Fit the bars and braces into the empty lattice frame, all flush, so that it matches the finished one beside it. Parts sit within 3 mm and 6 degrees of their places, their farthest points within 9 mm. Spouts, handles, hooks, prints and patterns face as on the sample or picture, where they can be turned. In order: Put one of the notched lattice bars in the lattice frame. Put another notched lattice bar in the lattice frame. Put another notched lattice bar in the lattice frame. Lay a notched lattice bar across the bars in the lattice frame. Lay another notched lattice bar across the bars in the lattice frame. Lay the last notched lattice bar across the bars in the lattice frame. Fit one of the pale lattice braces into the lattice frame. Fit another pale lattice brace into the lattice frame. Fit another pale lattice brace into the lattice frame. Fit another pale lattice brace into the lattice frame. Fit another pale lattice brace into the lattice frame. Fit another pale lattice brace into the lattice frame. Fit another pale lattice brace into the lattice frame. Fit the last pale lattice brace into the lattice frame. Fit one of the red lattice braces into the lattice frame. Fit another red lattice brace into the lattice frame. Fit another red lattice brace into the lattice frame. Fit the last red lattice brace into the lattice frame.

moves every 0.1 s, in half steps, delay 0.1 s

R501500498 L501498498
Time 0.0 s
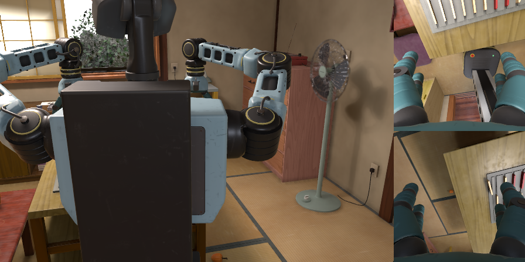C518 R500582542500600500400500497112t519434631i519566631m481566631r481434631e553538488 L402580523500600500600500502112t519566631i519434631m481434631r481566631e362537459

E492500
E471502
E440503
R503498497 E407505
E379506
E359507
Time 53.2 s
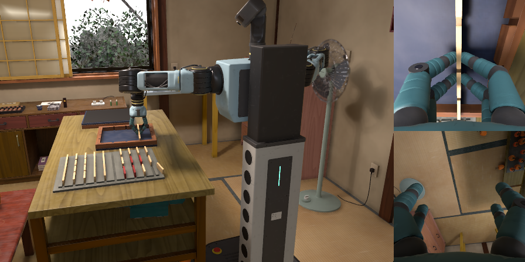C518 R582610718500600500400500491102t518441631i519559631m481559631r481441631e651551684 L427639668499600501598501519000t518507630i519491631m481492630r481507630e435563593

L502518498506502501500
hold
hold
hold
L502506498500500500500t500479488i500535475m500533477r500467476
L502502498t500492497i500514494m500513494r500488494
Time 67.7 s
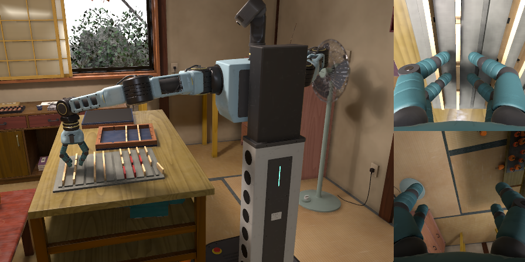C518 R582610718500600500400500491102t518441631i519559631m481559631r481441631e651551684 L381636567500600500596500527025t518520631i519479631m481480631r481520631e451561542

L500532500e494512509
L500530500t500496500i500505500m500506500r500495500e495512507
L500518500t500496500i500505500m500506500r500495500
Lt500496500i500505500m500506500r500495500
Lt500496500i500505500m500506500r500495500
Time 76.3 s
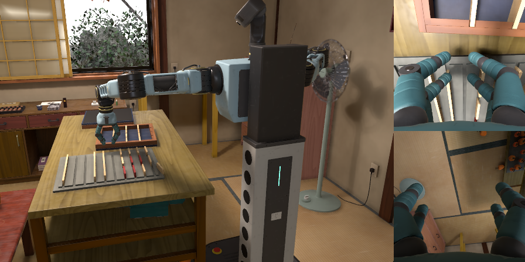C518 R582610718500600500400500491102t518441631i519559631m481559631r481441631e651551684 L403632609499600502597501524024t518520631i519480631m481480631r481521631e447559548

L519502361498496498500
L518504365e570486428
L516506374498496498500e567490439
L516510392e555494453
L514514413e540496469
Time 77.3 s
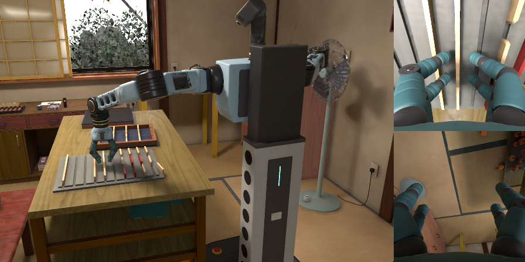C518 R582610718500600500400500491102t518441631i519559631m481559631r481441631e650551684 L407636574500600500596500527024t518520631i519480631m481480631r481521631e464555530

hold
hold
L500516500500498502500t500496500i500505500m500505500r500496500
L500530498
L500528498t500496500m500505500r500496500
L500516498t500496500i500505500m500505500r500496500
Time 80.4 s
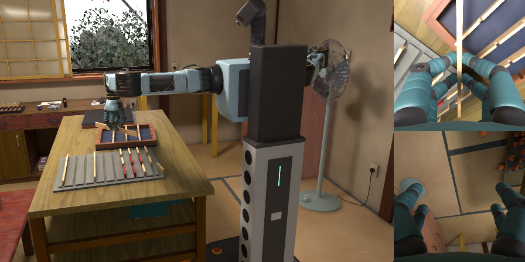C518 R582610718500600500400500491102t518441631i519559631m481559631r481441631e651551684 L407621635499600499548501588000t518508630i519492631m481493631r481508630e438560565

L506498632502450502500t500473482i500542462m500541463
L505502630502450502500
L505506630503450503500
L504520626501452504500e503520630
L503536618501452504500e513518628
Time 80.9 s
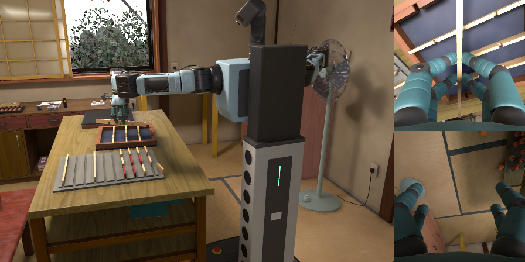C518 R582610718500600500400500491102t518441631i519559631m481559631r481441631e651551684 L408623663499600499513501599000t518508630i519492631m481493631r481508630e435566591

L501544600501452504500
L503546579500454502500
L501536553500464502500
L501526533502474502500
hold
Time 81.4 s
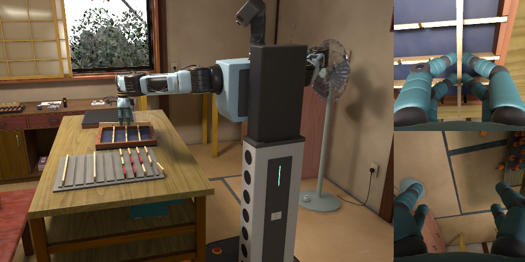C518 R582611718500600500400500491102t518441631i519559631m481559631r481441631e651551684 L408631679499600498484502599000t518508630i519492631m481493631r481508630e439569609

L501506504500492502500
L500502500500498502500
L502500498
hold
hold
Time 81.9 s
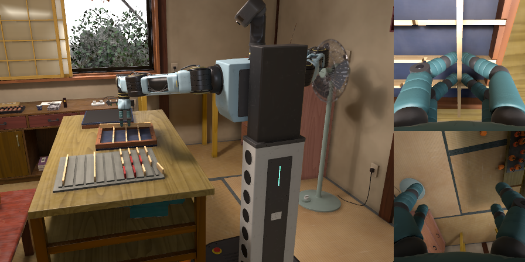C518 R582610718500600500400500491102t518441631i519559631m481559631r481441631e651551684 L408632680498600499481501598000t518508630i519492631m481493631r481508630e439569610

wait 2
L500504498501498504500
L500508498499498506500
L502512498499498506500t500473483
L505508497
L508506498
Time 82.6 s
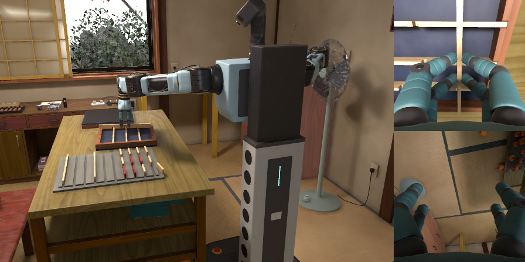C518 R582610718500600500400500491102t518441631i519559631m481559631r481441631e651551684 L408634680495600498480501598000t518508630i519493631m481493631r481508630e439570609

L508504500
L506506501500500500500
L504506501500500498500
L504508499
L504508499500500498500
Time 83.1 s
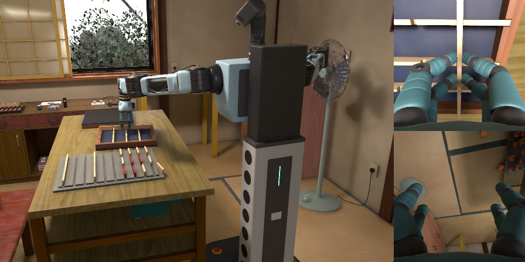C518 R582610718500600500400500491102t518441631i519559631m481559631r481441631e651551684 L409635680496600498480501598000t518508630i519493631m481493631r481508630e439570610

L502512500
L502516500
L502516498
hold
hold
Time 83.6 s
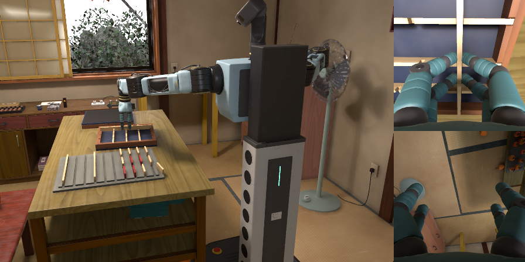C518 R582610718500600500400500491102t518441631i519559631m481559631r481441631e651551684 L409637680497600498480501598000t518508630i519492631m481493631r481508630e440571610

hold
L500508500
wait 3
L500518500501500504500
L502528500
L502532500499500506500
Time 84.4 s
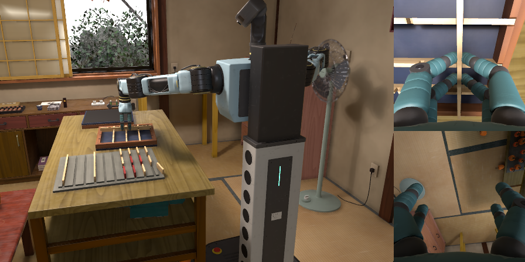C518 R582610718500600500400500491102t518441631i519559631m481559631r481441631e651551684 L409638680496600499480501598000t518508630i519492631m481493631r481508630e440572610

L502530500t500474484i500542461
L500524500
hold
Lt500471480i500542463m500541464r500461467
hold
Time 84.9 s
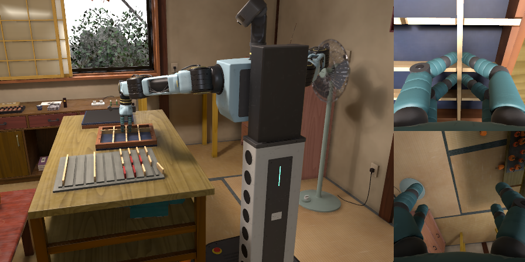C518 R582610718500600500400500491102t518441631i519559631m481559631r481441631e651551684 L409640680495600499480500598000t518508630i519492631m481493630r481508630e440572611

hold
L500512498t500485492i500525485m500524486r500477487
L500506498t500501500i500501500m500501500r500501500
L500498498t500502500i500498500m500498500r500502500
L500490498t500504500i500496500m500496500r500504500
L494476493498500500500t500510500i500489499m500490499r500509500
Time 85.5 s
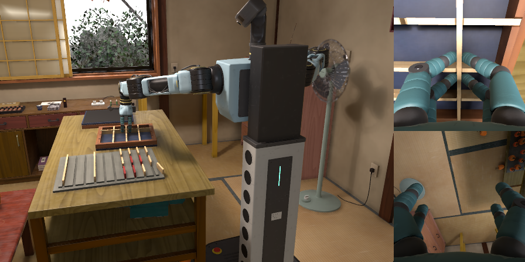C518 R582611718500600500400500491102t518441631i519559631m481559631r481441631e651551684 L409640680494600498480501598006t518511630i519489632m481489631r481511630e440572610

L488464484498500498500t500510501i500489499m500489500r500510501
L478466472497498495500t500506501i500492500m500492500r500507501
L470474464496498491500t500502501i500497500m500497500
L470488465496498491500
L478498474496500491500
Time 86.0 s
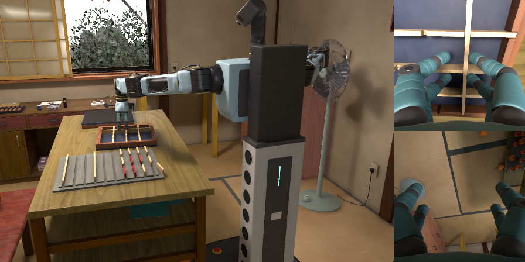C518 R582610718500600500400500491102t518441631i519559631m481559631r481441631e651551684 L404635675499600496479504598024t518520631i519479631m481480631r481519631e439570609

L488508484r500501500
L496514491
L501518496
L502520498t500501500
L502522498
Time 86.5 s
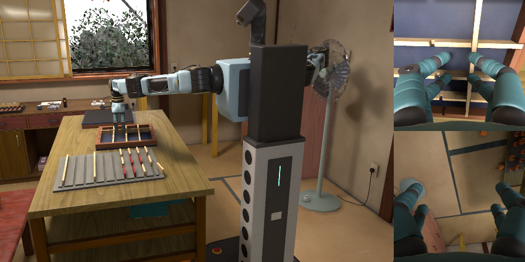C518 R582610718500600500400500491102t518441631i519559631m481559631r481441631e651551684 L402636673501600495480505598023t519519630i519479631m481480631r481520631e439571609

hold
Lt500502501r500501501
Lt500503501
Lt500504502r500502502
hold
L501510496
L501502496t500505502r500502502
L501496496r500502502
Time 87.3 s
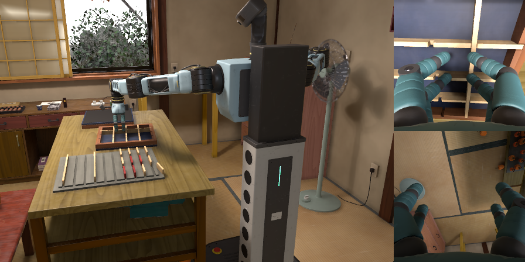C518 R582611718500600500400500491102t518441631i519559631m481559631r481441631e651551684 L402636673501600496479504598024t519519631i519479631m481480631r481520631e439571609

L502492498r500502502
L501488494498498500500
L501484485
L501480467500488500500t500498499r500499499
L500482445500476500500
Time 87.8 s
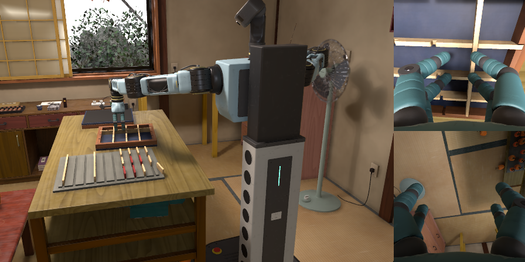C518 R582610718500600500400500491102t518441631i519559631m481559631r481441631e651551684 L402635672501600495479505598028t519523632i519479631m481480631r481522633e438570607

L498486423502466500500
L496492407502460500500
L497494398502456500500t500499500
L498496394500454500500
L498498394500454500500
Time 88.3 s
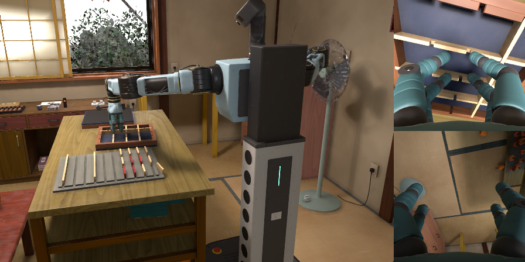C518 R582610718500600500400500491102t518441631i519559631m481559631r481441631e651551684 L401633655501600496455504589025t519521631i519479631m481480631r481520631e435567587

L497498392500454500500
L497498392500454500500
L497498392500454500500
L497498392502454500500
L498500394502454500500
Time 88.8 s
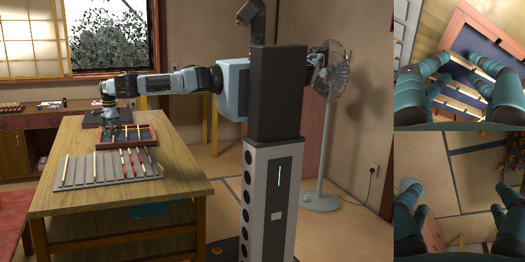C518 R582610718500600500400500491102t518441631i519559631m481559631r481441631e651551684 L401632633502600498428503569025t519520631i519479631m481480631r481520631e437561567

L496498395500454500500e529474424
L496498395500454500500e532476430
L496498395500454500500e535478433
L498500394500454500500e538476437
L498498394500454500500e538480441
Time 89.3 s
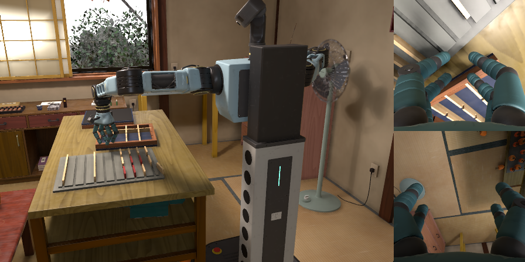C518 R582610718500600500400500491102t518441631i519559631m481559631r481441631e651551684 L399632611502600499409502542025t519520631i519479631m481480631r481520631e444556552

L497498392500454500500
L498498394500454502500
L498500394500454502500
L496502396498454502500
L497506400498454500500
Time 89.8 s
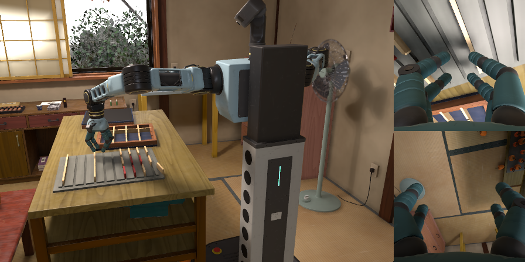C518 R582610718500600500400500491102t518441631i519559631m481559631r481441631e651551684 L398633589501600501400501509025t519520631i519479631m481480631r481520631e453551541

L497508411498456500500e531492471
L498510425500456502500
L500512445500462502500
L500514463500470500500
L502512479498482500500
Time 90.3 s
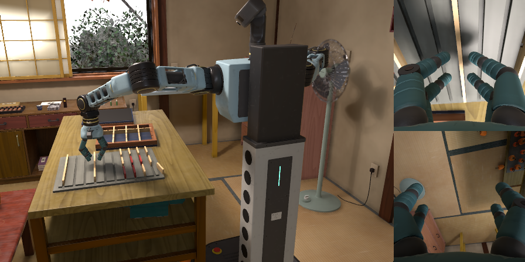C518 R582610718500600500400500491102t518441631i519559631m481559631r481441631e651551684 L398635573500600501402500479025t519520631i519479631m481480631r481520631e458550536

hold
hold
L502500498500498500500
hold
hold
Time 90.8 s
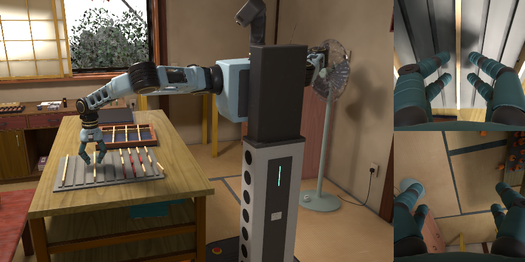C518 R582610718500600500400500491102t518441631i519559631m481559631r481441631e651551684 L398636571500600500404500473025t519520631i519479631m481480631r481520631e458550536

L502516500t500495500i500505500m500504500r500494500
L504532499
L504530499t500495500m500504500r500494500
L504518499t500495500i500505500m500504500r500494500
Lt500495500i500505500m500504500r500494500
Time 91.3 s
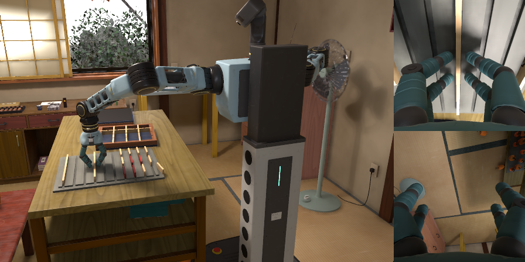C518 R582610718500600500400500491102t518441631i519559631m481559631r481441631e651551684 L398641571500600500404500472015t519515631i519484631m481484631r481515631e457550537

Lt500495500i500505500m500504500r500494500
Lt500494499i500505500m500504500r500494499
Lt500495500i500505500m500504501r500494500
Lt500499500i500501500m500504500r500494500
L502500498t500494497i500509496m500508496r500491496
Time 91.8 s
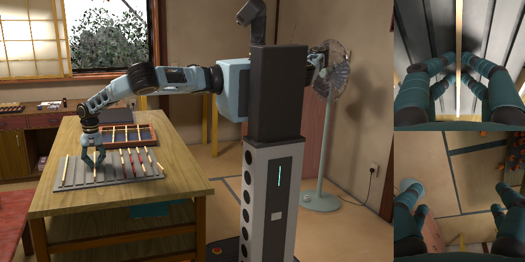C518 R582611718500600500400500491102t518441631i519559631m481559631r481441631e650551684 L398641571500600500404500472004t519509632i519489632m481488631r481509632e457550537

L502494498t500482490i500527484m500526485r500474484
L502486498t500473481i500540469m500538470r500462468
L502470500t500471480i500542465m500541466r500460464
L502454502t500472481
L504434507500504500500t500473481r500461465e516490488
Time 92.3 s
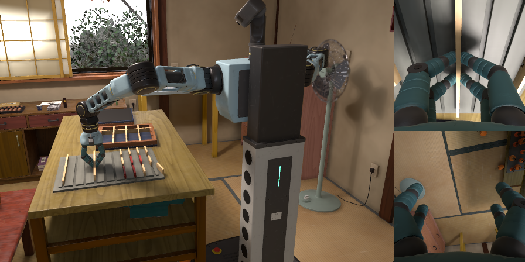C518 R582610718500600500400500491102t518441631i519559631m481559631r481441631e651551684 L398638571500600500404500472000t519506630i519491630m481490630r481506630e458549537

L504422518500506500500
L508424537500518500500
L510436557500528500500
L514456575500538498500
L514472587500544498500
